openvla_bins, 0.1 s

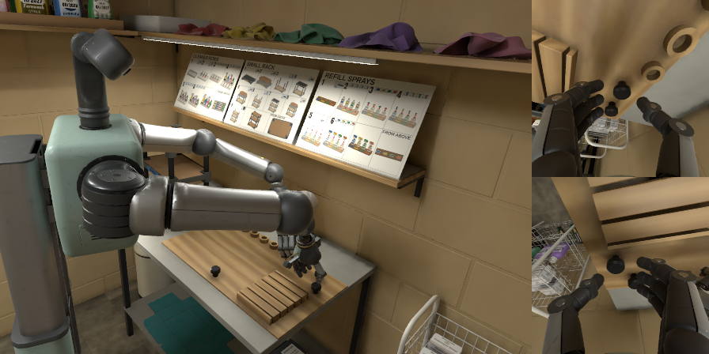R 155 333 1218, 18 82 54, -64 -32 70, 48, tips 0 -33 145, 23 32 146, 0 32 146, -23 32 147. L 107 281 1350, 26 94 23, 41 -33 85, 47, tips 0 33 145, 23 -32 146, 0 -32 147, -23 -32 146. Base. Camera 1619, 6 -93 -37

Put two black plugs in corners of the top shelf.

130 131 129 128 127 128 97 128 128 128 128 128 128 128 128 128 128 128 128 130 131 129 128 128 128 97 128 128 128 128 128 128 128 128 128 128 128 128 128 128 128
